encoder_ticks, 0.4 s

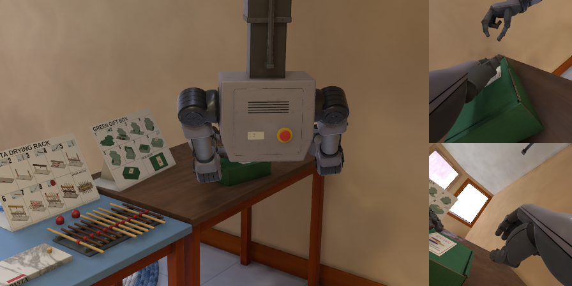R joints 34 9 66 92 -44 -77, 734 -157 962, 63 55 -55, 44 33 83, 30, tips 15 24 125, 22 69 125, 5 69 125, -11 40 66, -27 38 59. L joints 30 -9 73 36 -66 -53, 649 56 860, 22 -27 -94, -58 74 -35, 29, tips 55 -104 74, 30 -143 97, 5 -152 103, -20 -144 99, -44 -121 87. Torso joints 459. Base. Camera -1813 244 1707, 96 -5 -28, -5 -100 0
2437,2153,2796,3098,1550,1176,30,15,24,125,22,69,125,5,69,125,-11,40,66,-27,38,59,2394,1945,2882,2455,1298,1442,29,55,-104,74,30,-143,97,5,-152,103,-20,-144,99,-44,-121,87,459,0,0,2048

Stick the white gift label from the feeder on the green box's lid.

2437,2153,2796,3098,1551,1175,31,15,24,125,23,69,125,5,69,125,-12,40,66,-27,38,59,2324,2040,3098,2522,1171,1524,30,55,-104,75,30,-143,97,5,-153,102,-20,-145,98,-44,-119,88,459,0,0,2048
